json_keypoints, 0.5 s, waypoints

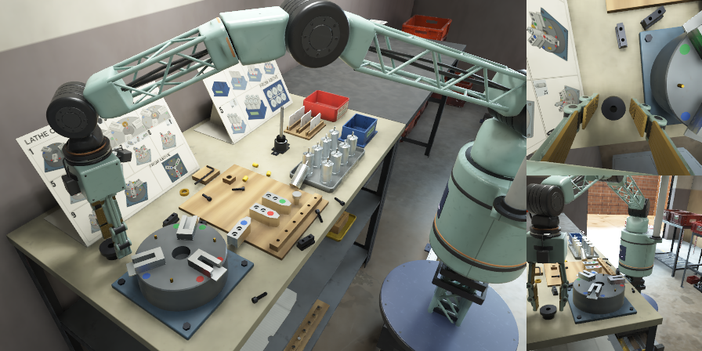R 751 791 46, 0 0 -100, -97 26 0, 74. Base. Camera 94 1133 701, 45 -67 -58, -83 -56 1
{"arm": {"points": [750.7, 791.2, 165.9, 796.0, 779.5, 45.9, 705.6, 803.3, 45.9]}, "base": [0.0, 0.0, 0.000]}

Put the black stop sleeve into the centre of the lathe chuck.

{"arm": {"points": [750.5, 791.4, 166.4, 780.8, 783.6, 46.4, 720.3, 799.5, 46.4]}, "base": [0.0, 0.2, 0.000]}
